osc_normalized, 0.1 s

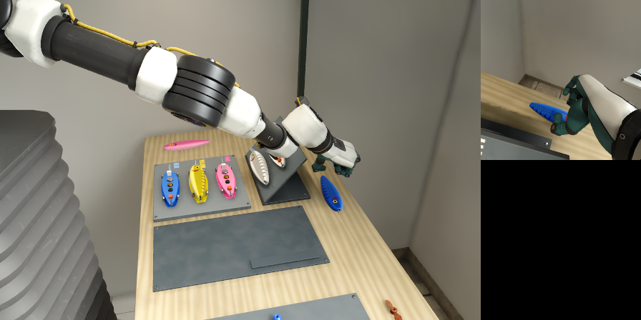R 258 -773 68, 30 5 -95, 17 -99 0, 27, tips 16 18 106, 16 76 108, 6 44 74, -10 40 66, -21 39 59. Base. Camera -608 -618 646, 84 9 -53, 8 -100 -4

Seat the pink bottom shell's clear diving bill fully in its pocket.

[0.000, 0.000, 0.000, 0.000, 0.000, 0.000, 0.33, 0.006, -0.025, 0.044, -0.013, 0.037, 0.050, 0.000, 0.000, 0.000, 0.000, 0.000, 0.000, 0.000, 0.000, 0.000, 0.000, 0.000, 0.000]
